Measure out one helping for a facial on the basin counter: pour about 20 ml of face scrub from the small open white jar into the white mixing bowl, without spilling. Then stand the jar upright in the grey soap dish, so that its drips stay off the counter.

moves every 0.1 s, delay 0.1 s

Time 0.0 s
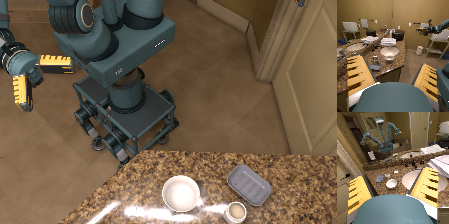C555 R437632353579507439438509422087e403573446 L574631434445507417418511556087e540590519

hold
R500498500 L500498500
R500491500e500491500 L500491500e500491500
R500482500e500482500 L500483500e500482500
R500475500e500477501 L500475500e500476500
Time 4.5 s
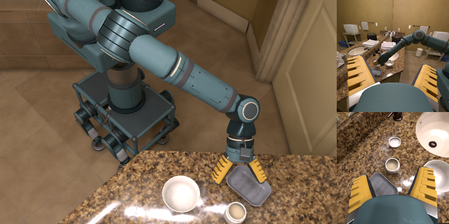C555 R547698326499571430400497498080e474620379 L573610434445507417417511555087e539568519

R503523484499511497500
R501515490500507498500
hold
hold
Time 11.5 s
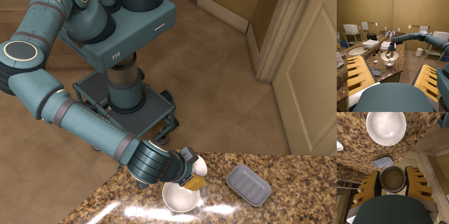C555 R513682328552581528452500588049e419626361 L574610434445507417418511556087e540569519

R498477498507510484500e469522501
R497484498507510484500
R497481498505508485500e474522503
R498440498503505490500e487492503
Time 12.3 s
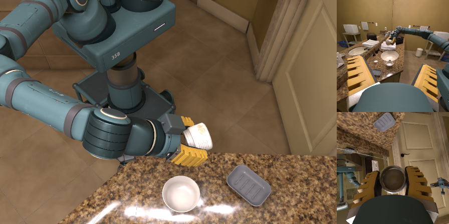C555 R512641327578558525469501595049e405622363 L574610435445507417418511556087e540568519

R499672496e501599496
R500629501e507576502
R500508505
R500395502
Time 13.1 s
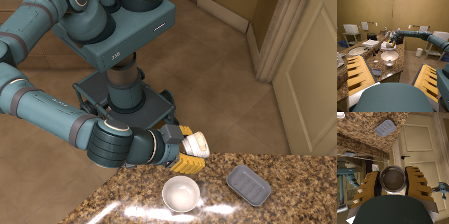C555 R511645327578558525469501595049e405623363 L573610434445507417418511556087e540569519

R499667496
R499663498
R500560503
R501433504
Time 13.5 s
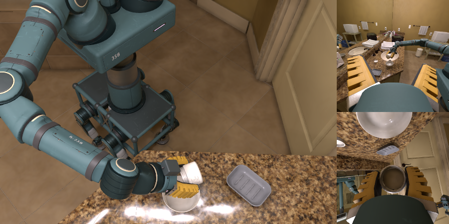C555 R512695326578556526469499595049e405653362 L573610433445507417418510556087e540569519

R499391501
R499443503
R500488499
hold
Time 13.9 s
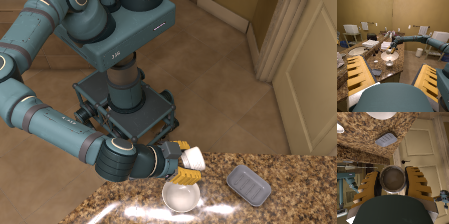C555 R511669328578558525469501595049e403637362 L573610435445507417418511555087e540568519

hold
hold
hold
R500500500
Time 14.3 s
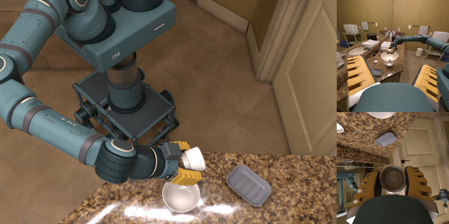C555 R512670327578557525469500595049e403637362 L573610435445507417418511556087e540569519

hold
hold
hold
hold
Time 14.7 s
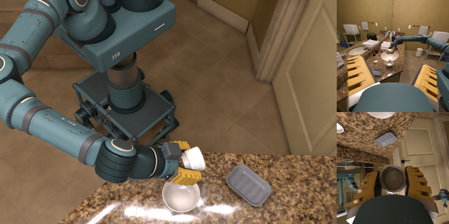C555 R511670327578557525469500595049e403637362 L574610434445507417418511556087e540569519

R499501499502500496500
R498501500503500490500
R497499499504500486500
R496494499505500483500e489541505
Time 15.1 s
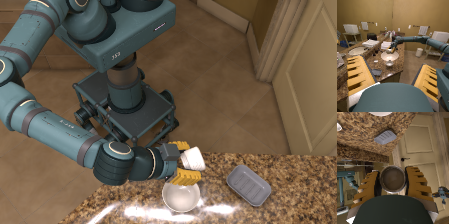C555 R511670327581552527469500595049e402641362 L574610434445507417418511556087e540569519

R496489499506500482500e492545506
R496475499505500484500e495531505
R498419498503500490500
R500382500
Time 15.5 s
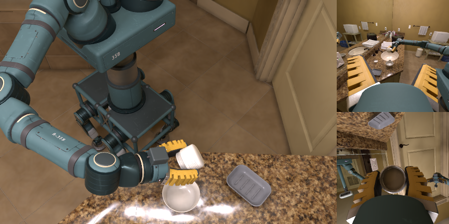C555 R510665327591529529469500595049e398656364 L574610434445507417418511556087e540569519

R501466502
R500595501
R499674496e505606515
R500661497e515594520
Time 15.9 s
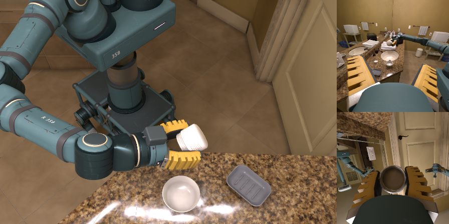C555 R510655327592527530469501595049e398652363 L574610436445507417417511555087e540568519

R501537503
R501403504
R499327501
R499342502
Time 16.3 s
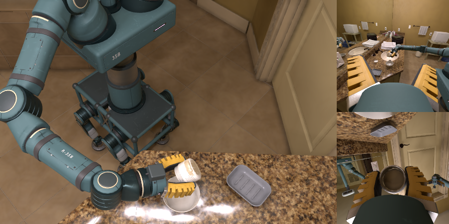C555 R510675326592525530469500595049e399664365 L574610434445507417418511556087e539569519

R501462501
R501593499e500561506
R499673497502500498500
R499659498
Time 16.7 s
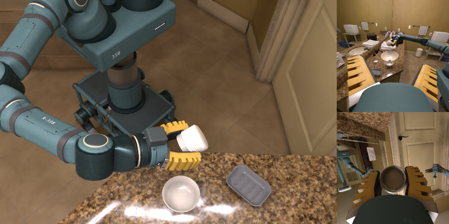C555 R510655327592527530469501595049e398652363 L574610435445507417417511555087e540569519

R500539503
R501400502
R499329501
R499340502e500407488
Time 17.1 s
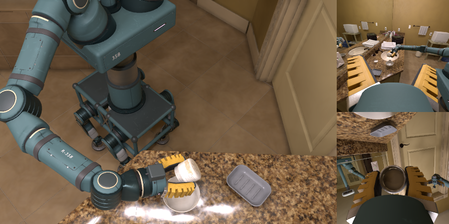C555 R510675326592525530469500595049e399664365 L574610434445507417418511556087e539569519

R501466501e500484499
R501593498e498559507
R499674497e505605515
R499657499
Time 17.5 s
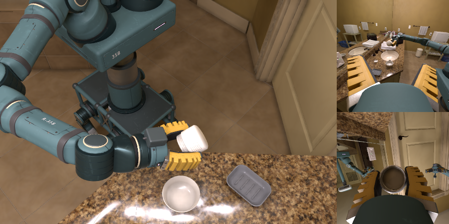C555 R510656327592527530469500595049e398653363 L574611435445507417417511555087e540569519

R500537503
R501417503
R499400502
R499455502
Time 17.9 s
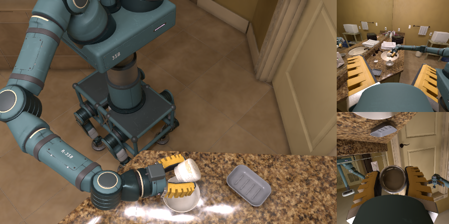C555 R510677326592525530469500595049e399665365 L574610434445507417418511556087e540568519

R500497499
hold
hold
hold
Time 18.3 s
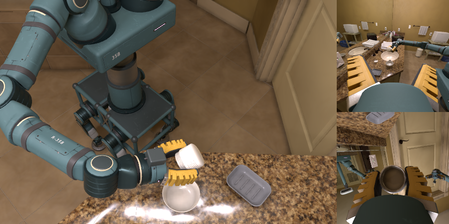C555 R510666326592526530469500595049e398658364 L574610434445507417418510556087e540568519

hold
hold
hold
hold
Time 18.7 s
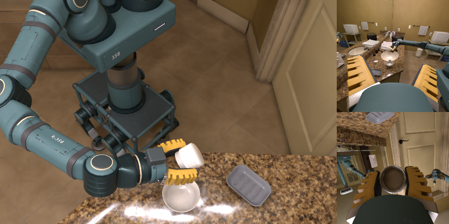C555 R510665327592526530469500595049e398658364 L574610434445507417418511556087e540568519

hold
hold
hold
R499496500501500496500e502514502
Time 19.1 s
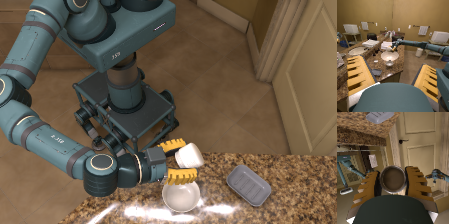C555 R509665327592526530469500595049e398658364 L574610434445507417418511556087e540568519

R499493499502500492500e503526505
R498492498504500489500
R498480499504500488500
R499422499502500492500
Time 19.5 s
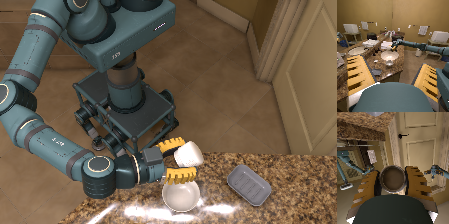C555 R509662326594514531469500595049e399667366 L574610434445507417418511556087e539569519

R500383500
R501467502
R500593501501500499500e501559513
R499674496e510605526
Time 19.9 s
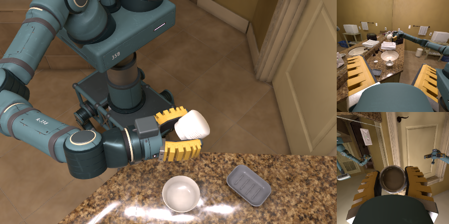C555 R509635327595511531469501595049e399652363 L574610435445507417418511556087e540568519

R500663498
R501535503
R501402504
R499329501e484404471
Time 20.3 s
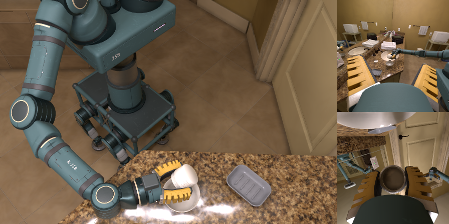C555 R509687326595506531469499595049e403683371 L574610434445507417418510556087e539569519

R500346502e496411480
R501465501e500482496
R501593500e501558513
R499674497e508601526
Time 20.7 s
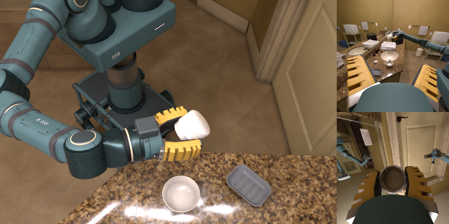C555 R509635327595510531469501595049e400653363 L574610435445507417418511556087e540568519

R499659498e518584528
R501540502e504520508
R502400503e486447482
R499327501e484402470
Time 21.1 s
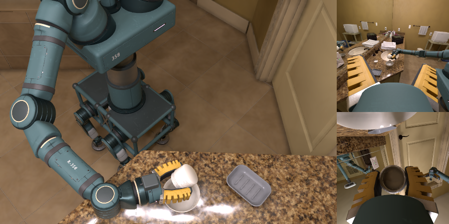C555 R509688326595506531469499595049e403684372 L574611434445507417418510556087e539569519

R498343502e496407478
R500462500e500479495
R501594499e501558513
R499674497e509603526
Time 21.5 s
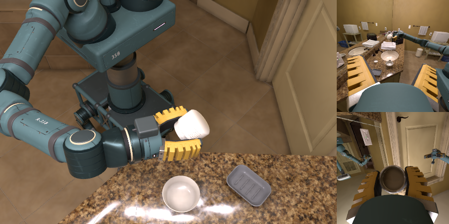C555 R509635327594510531469501595049e400652363 L574610435445507417418511556087e540568519

R500657499
R501539503
R501403503
R499328501e484402470
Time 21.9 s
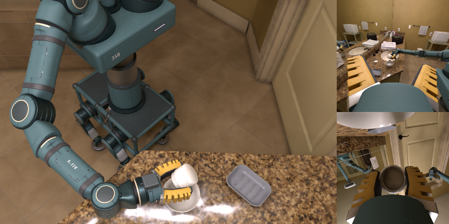C555 R509680326595507531469499595049e401674368 L574610434445507417418510556087e539569519

R499344502e497410479
R501464501e500482496
R501597499e501560513
R499672496e509602526
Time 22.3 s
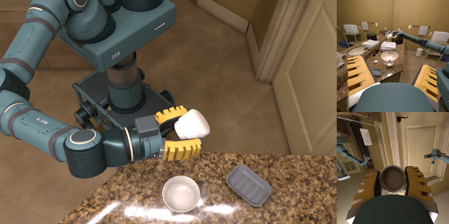C555 R509643327595510531469500595049e399664365 L574610435445507417418511555087e540569519

R499656499
R500539503
R501403502
R499327500e485402470
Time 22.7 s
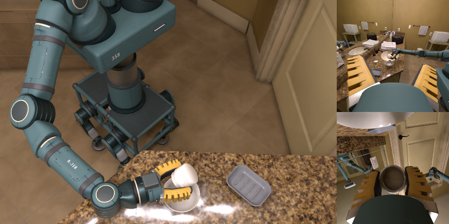C555 R509687326595506531469499595049e403684372 L574610434445507417418510556087e539569519

R499342502e497410479
R501464501
R501595499
R499672496
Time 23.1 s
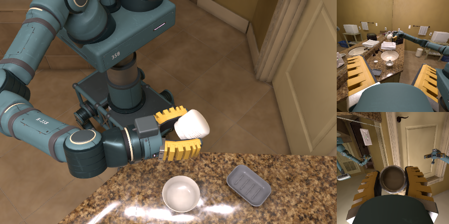C555 R509643327595510531469500595049e399663365 L574610435445507417417511555087e540569519

R499659499
R501538503e505521508
R501416503e488458486
R499397501e486445481
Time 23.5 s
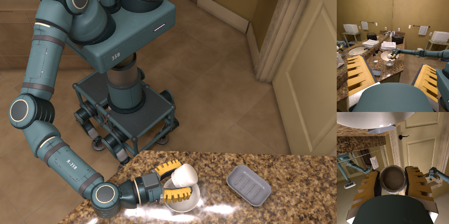C555 R509688326595506531469499595049e403683372 L574610434445507417418511556087e539569519

R499458502
hold
R501501498
hold
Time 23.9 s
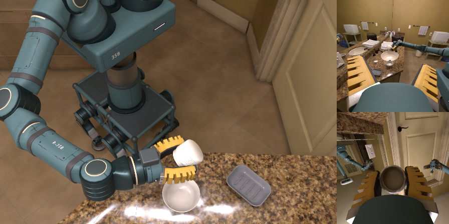C555 R509662326595509531469500595049e400669367 L574610434445507417417511555087e540569519

hold
hold
hold
hold
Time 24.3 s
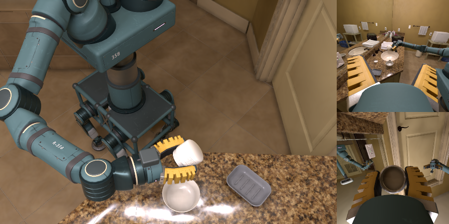C555 R509661326595508531469500595049e400669367 L574610434445507417418511556087e540569519

hold
hold
hold
hold
